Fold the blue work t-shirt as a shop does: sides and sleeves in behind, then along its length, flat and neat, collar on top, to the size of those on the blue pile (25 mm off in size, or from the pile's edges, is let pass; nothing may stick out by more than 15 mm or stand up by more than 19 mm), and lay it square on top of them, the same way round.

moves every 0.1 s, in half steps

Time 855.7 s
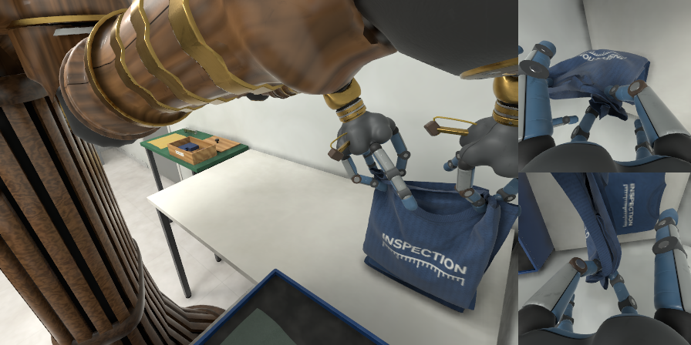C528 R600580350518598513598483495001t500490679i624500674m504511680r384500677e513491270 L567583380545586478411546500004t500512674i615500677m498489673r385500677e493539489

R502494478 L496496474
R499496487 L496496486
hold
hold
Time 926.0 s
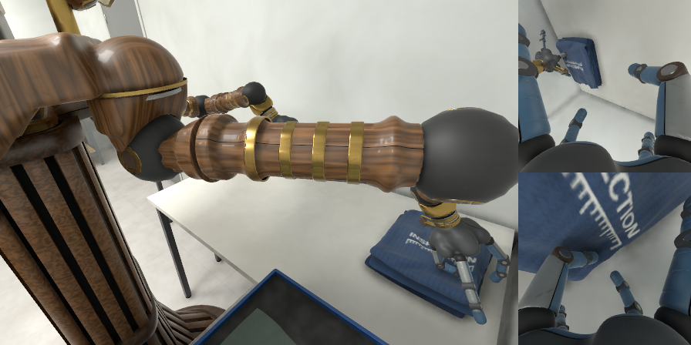C528 R631654368547583471569444453040t500470679i646500658m500529679r354500657e550536316 L528600453553580472417556501119t500569679i646500658m500431679r354500658e426568551

Re505500511
hold
R496496502
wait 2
R496496502
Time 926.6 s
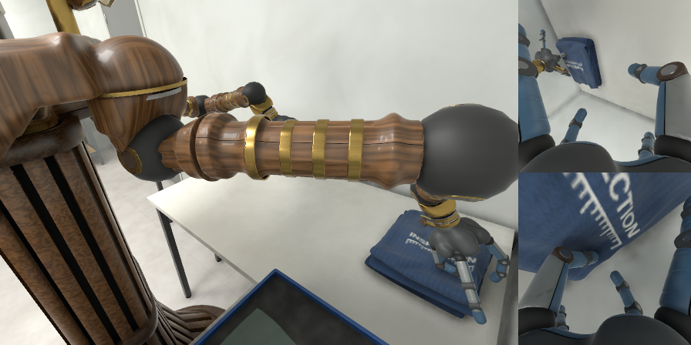C528 R631653368547583471569444453040t500470679i646500658m500529679r354500657e550535317 L528600454553580472417556501119t500569679i646500658m500431679r354500658e426568551

R494496502
R493496505
R493496505
R495488504
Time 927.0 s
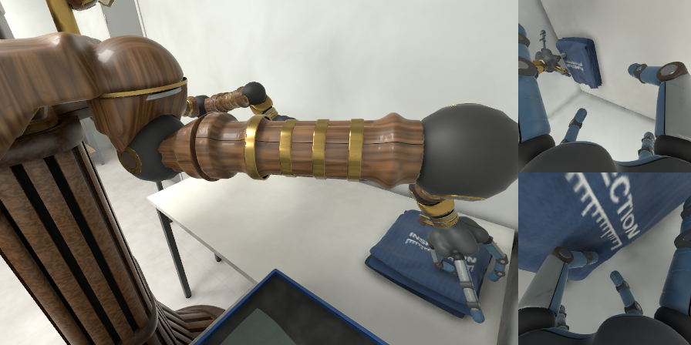C528 R631653369548583471569444453040t500470679i646500658m500529679r354500657e550535317 L528600454553580472417556501119t500569679i646500658m500431679r354500658e426568551

R496480502
R496474500
R496472500
R496472502e501484508
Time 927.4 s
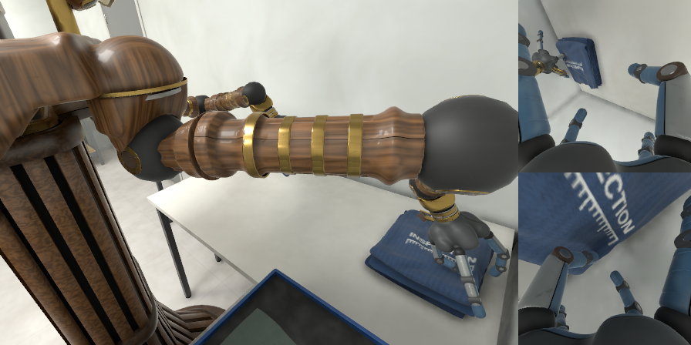C528 R630649369548583471569444453040t500470679i646500658m500529679r354500657e549532316 L528600453553580472417556501119t500569679i646500658m500431679r354500658e426568551

R496478502
R498486501
hold
hold
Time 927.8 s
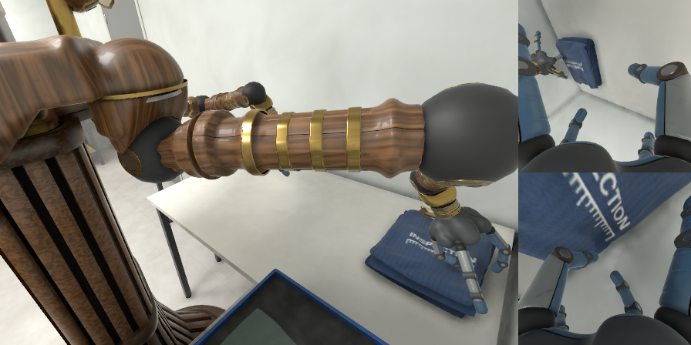C528 R630646369548583471569444453040t500470679i646500658m500529679r354500657e549529316 L528600454553580472417556501119t500569679i646500658m500431679r354500658e426568551

hold
R493486503501498502500t500497500m500503500
R489472505503494503500t500492500m500509500
R488462503507492506500t500486500m500514500
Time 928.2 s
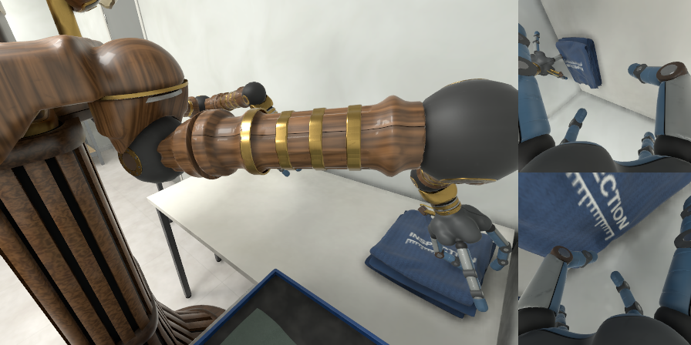C528 R630644370547584472570445454042t500468679i646500658m500531679r354500657e548527314 L528600453553580472417556501119t500569679i646500658m500431679r354500658e426568551

R486460502508490508500t500483500m500518500
R484456504509488507500t500482500m500519500e484470478
R485452506510488509500t500482500m500519500e483466479
R483446507511486511500t500482500m500519500e481470475
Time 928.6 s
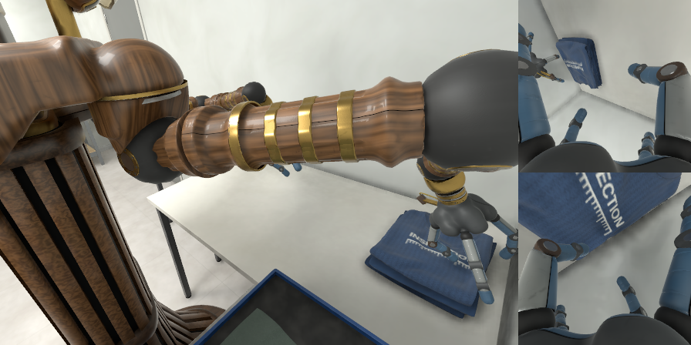C528 R627634371544588482577453457088t500445679i646500658m500553679r354500657e544520308 L528600453553580472417556501119t500569679i646500658m500431679r354500658e426568551

R481442506512486512500t500485500m500517500e480474472
R480440504512484512500e478472472
R480438504510484513500
R479436507511484515500
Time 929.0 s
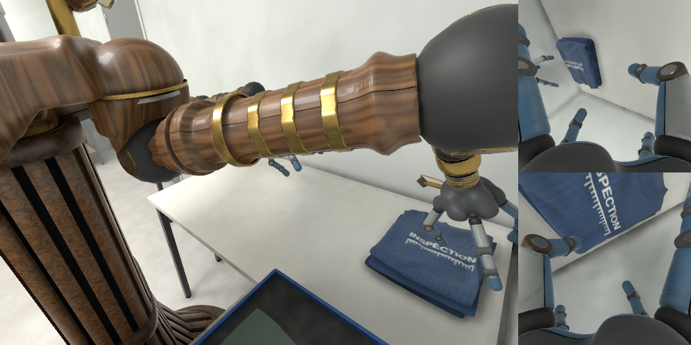C528 R623624372538592493585462463117t500431679i646500658m500568679r354500657e538512301 L528600453553580472417556501119t500569679i646500658m500431679r354500658e426568551

R479434507511484515500
R479436507511484517500e482492477
R478436505511484517500e483492481
R478434505511484517500e487496484
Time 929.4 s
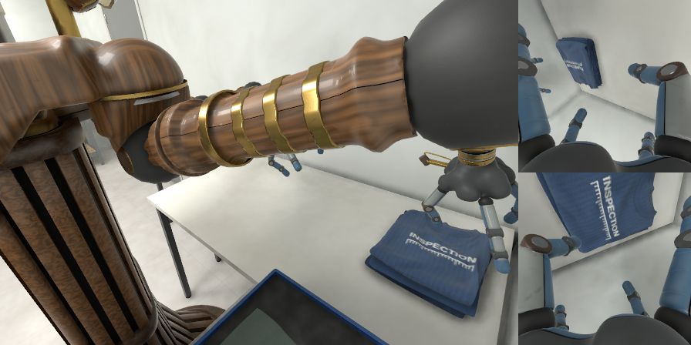C528 R618608374526596506593476472119t500431679i646500658m500570679r354500657e533509295 L528600454553580472417556501119t500569679i646500658m500431679r354500658e426568551

R478434505511484517500e493502488
R477436503510484518500e497504493
R479438502510484518500e501508497
R480442504508484518500e503506503
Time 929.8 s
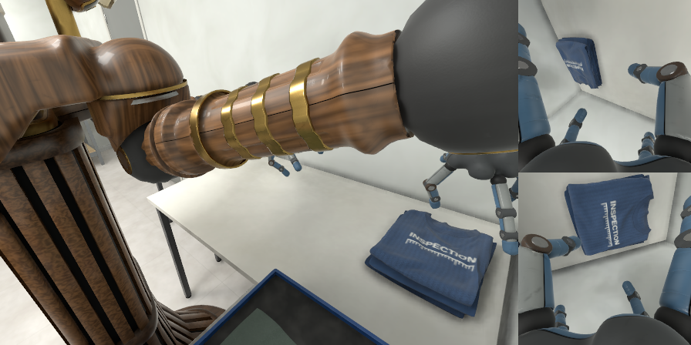C528 R613594376513598516598490483119t500431679i646500658m500570679r354500657e530508292 L528600453553580472417556501119t500569679i646500658m500431679r354500658e426568551

R480444504507486517500
R480446504506488515500
R481450501504488516500
R483456501504488516500
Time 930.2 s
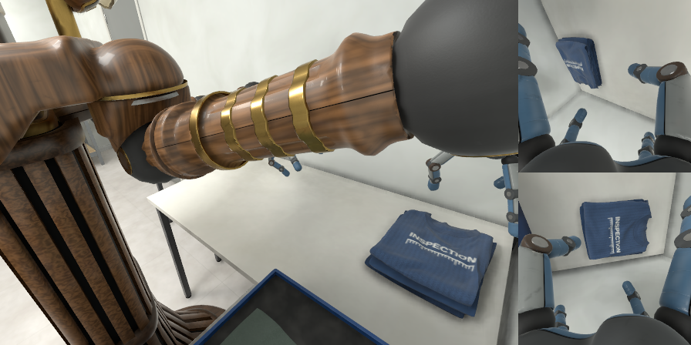C528 R609583376500598522600501493119t500431679i646500658m500570679r354500657e530508292 L528600453553580472417556501119t500569679i646500658m500431679r354500658e426568551

R484460502505490513500e513500516
R486466502504492509500
R488472503501494508500
R492484501
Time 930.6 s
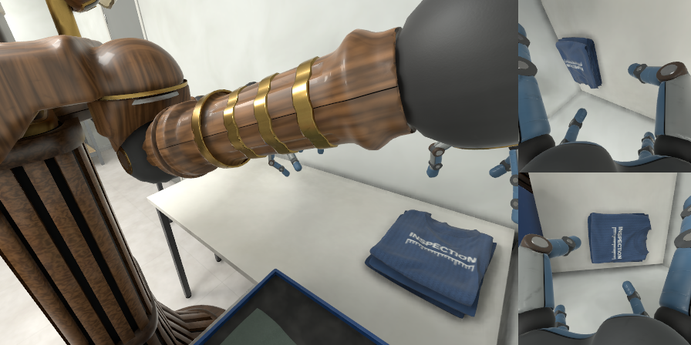C528 R607576377492597524600508499119t500431679i646500658m500570679r354500657e531507294 L528600453553580472417556501119t500569679i646500658m500431679r354500658e426568551

hold
hold
hold
R496496500
R500494506
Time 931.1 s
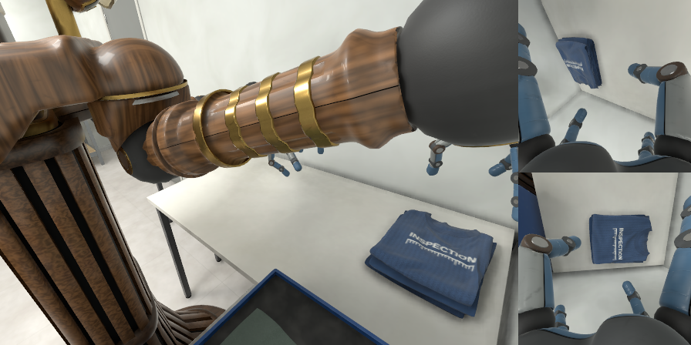C528 R606575377490597524599510500119t500431679i646500658m500570679r354500657e531507294 L528600453553580472417556501119t500569679i646500658m500431679r354500658e426568551

R511494515499500503500
R519492525496498506500
R526490530494498507500
R531488537493500505500e543500571
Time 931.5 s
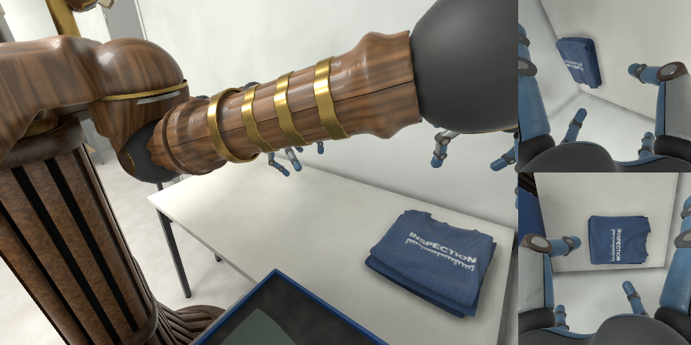C528 R611574381486597522599514501119t500431679i646500658m500570679r354500657e537508302 L528600454553580472417556501119t500569679i646500658m500431679r354500658e426568551

R534486540493500505500e541500578
R535484542494498507500e543506586
R536484545494498507500
R536486545492498506500
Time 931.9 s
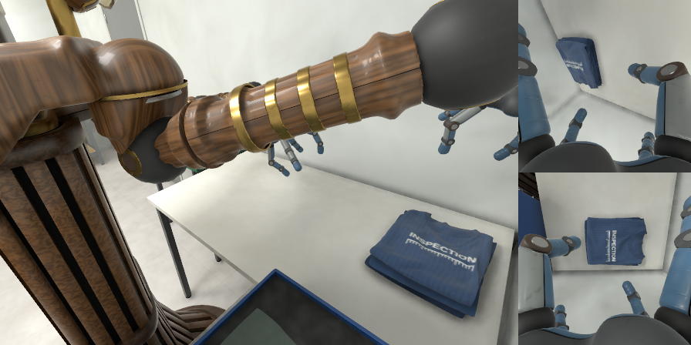C528 R619571390480596518598520501119t500431679i646500658m500570679r354500657e546508319 L528600454553580472417556501119t500569679i646500658m500431679r354500658e426568551

R538488545492500506500
R535486542493500505500
R531488539493498505500
R526488532493498505500
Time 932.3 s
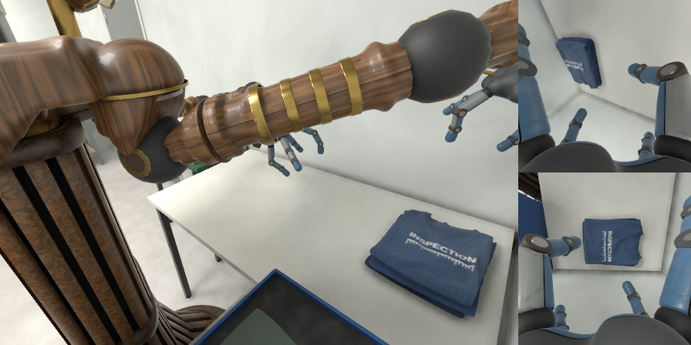C528 R629568400474596513596526501119t500431679i646500658m500570679r354500657e553512341 L528600454553580472417556501119t500569679i646500658m500431679r354500658e426568551

R520490526
R511494517496500502500
hold
hold
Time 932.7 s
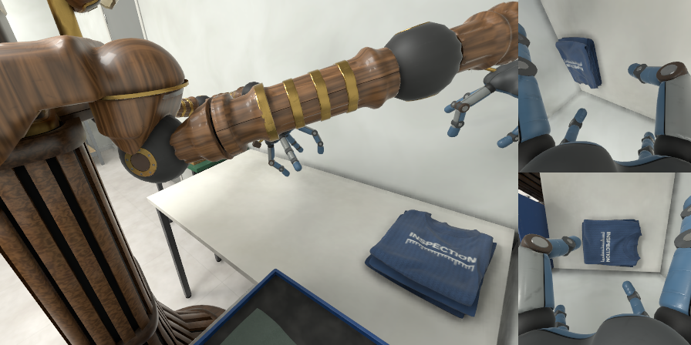C528 R632568403472595511596528500119t500431679i646500658m500570679r354500657e555514355 L528600454553580472417556501119t500569679i646500658m500431679r354500658e426568551

hold
hold
hold
R494498502
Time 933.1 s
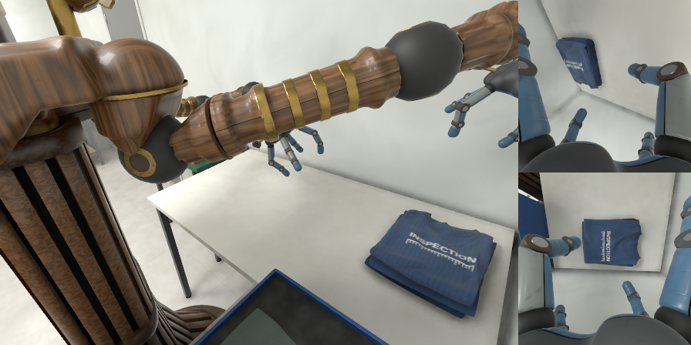C528 R632568403472595511596528500119t500431679i646500658m500570679r354500657e555514355 L528600453553580472417556501119t500569679i646500658m500431679r354500658e426568551

R493498503
hold
hold
R493498499
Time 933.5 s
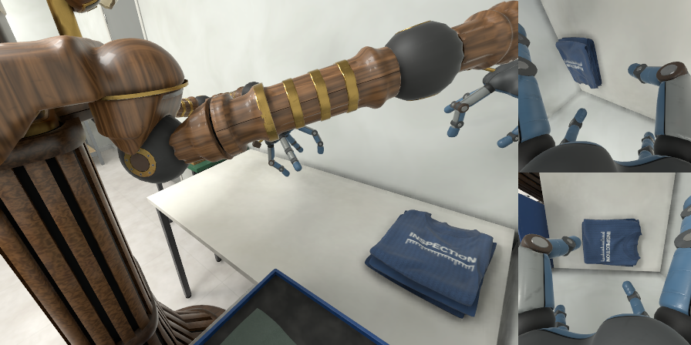C528 R631568403472595511596528500119t500431679i646500658m500570679r354500657e555514355 L528600454553580472417556501119t500569679i646500658m500431679r354500658e426568551

hold
R494498500t500503500m500497500
R494504507499500498500t500508500m500492500
R494514511500500496500t500512500m500488500
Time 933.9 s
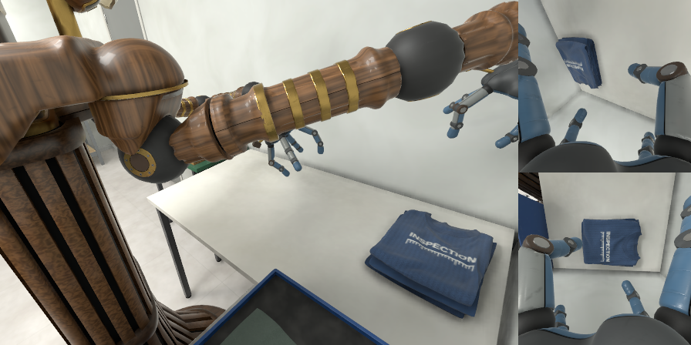C528 R631569404473596511596527500110t500435679i646500658m500565679r354500657e555514354 L528600454553580472417556501119t500569679i646500658m500431679r354500658e426568551

R495520513500500494500t500512500m500488500e502502506
R495522515t500512500m500488500e500506511
R495522519500500494500t500512500m500488500
R496528521500500494500t500512500m500488500
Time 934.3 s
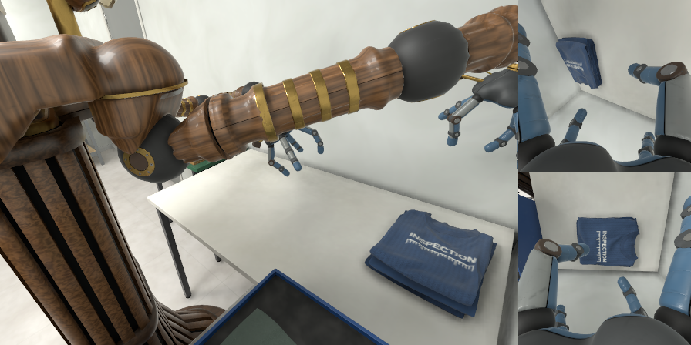C528 R632574407476597510597524500084t500449679i646500658m500553679r354500657e555514352 L528600454553580472417556501119t500569679i646500658m500431679r354500658e426568551

R496532521500500494500t500512500m500488500
R495534524501500491500t500512500m500488500
R497534523501500491500t500512500m500488500
R497536523499500492500t500510500m500488500
